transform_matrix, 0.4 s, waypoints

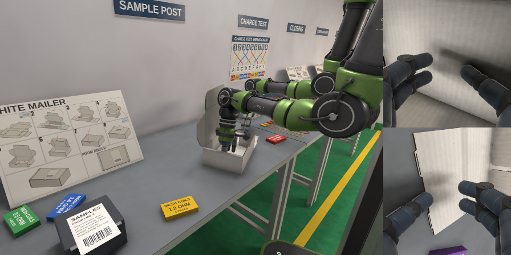R 415 -275 31, 0 67 -74, 1 74 67, 29, tips 0 -25 146, 12 21 146, -12 21 147. L 418 9 28, 0 -41 -91, 1 91 -41, 31, tips 0 24 145, 12 -24 146, -12 -24 146. Base. Camera 223 740 432, 41 -83 -37, -89 -45 0
right matrix: -1.000 0.009 0.004 0.415 0.009 0.738 0.675 -0.275 0.003 0.675 -0.738 0.031; gripper: 0.029; thumb: 0.000 -0.025 0.146; index: 0.012 0.021 0.146; middle: -0.012 0.021 0.147
left matrix: -1.000 0.012 0.001 0.418 0.011 0.911 -0.412 0.009 -0.006 -0.412 -0.911 0.028; gripper: 0.031; thumb: 0.000 0.024 0.145; index: 0.012 -0.024 0.146; middle: -0.012 -0.024 0.146
base: 0.000 0.000 0.000

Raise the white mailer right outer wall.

right matrix: -1.000 0.009 0.004 0.415 0.010 0.805 0.593 -0.258 0.002 0.593 -0.805 0.059; gripper: 0.019; thumb: 0.000 -0.022 0.147; middle: -0.012 0.021 0.146
left matrix: -1.000 0.010 -0.007 0.416 0.012 0.906 -0.424 0.010 0.002 -0.424 -0.906 0.015; gripper: 0.059; thumb: 0.000 0.053 0.148; index: 0.012 -0.024 0.147
